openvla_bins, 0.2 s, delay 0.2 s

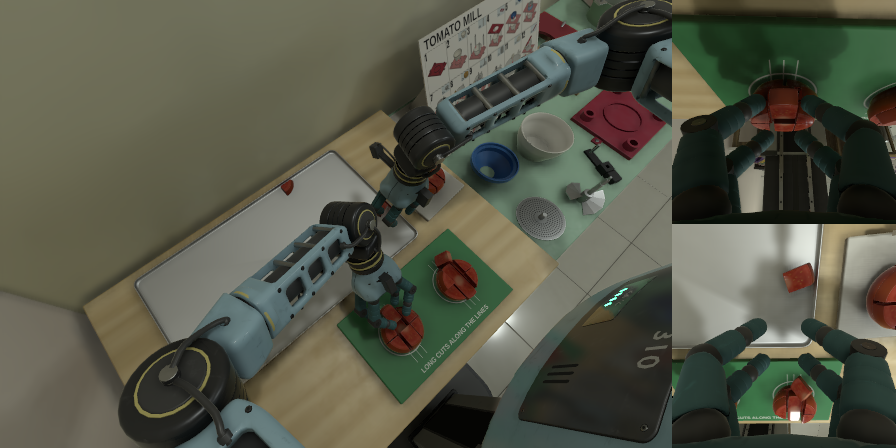R 120 -29 685, -2 42 91, 77 -57 29, 29, tips 19 -22 132, 19 23 131, -19 22 131, -19 -22 131. L 104 165 632, 39 75 53, 75 -59 29, 30, tips 18 22 131, 19 -24 132, -19 -17 130, -19 18 130. Base. Camera 1554, 2 -43 -90

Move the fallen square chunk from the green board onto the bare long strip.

128 128 128 128 128 128 65 128 128 128 128 128 128 128 128 128 128 128 128 119 135 125 128 128 128 66 128 128 128 128 128 128 128 128 128 128 130 128 128 128 128
